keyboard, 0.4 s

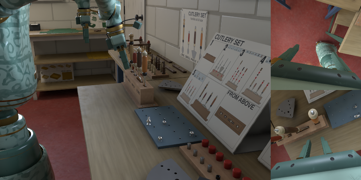R -37 248 1012, 27 96 4, 6 3 -100, 34. L -260 213 1431, 0 100 0, 24 0 -97, 110. Base. Camera 402, 0 33 94, 100 1 0

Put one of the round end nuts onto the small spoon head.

R> d32 f34 s84 e5 j6
